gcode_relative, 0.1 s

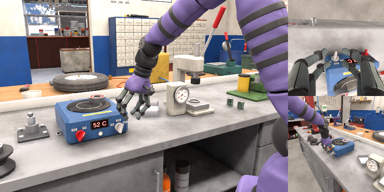R 529 -205 112, 30 1 -95, 64 74 20, 34, tips 18 -28 147, 18 22 147, -18 22 147, -18 -22 147. Camera 259 547 391, 27 -93 -26, -96 -28 0

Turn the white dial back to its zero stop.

G91 G1 X4.7 Y-3.6 Z-10.1 A0.3 B-0.5 C-1.4 S19.3
M100 (thumb) 0.0 3.9 -2.0
M100 (index) 0.0 -10.9 -4.0
M100 (middle) 0.0 -10.9 -4.0
M100 (ring) 0.0 10.9 -4.0
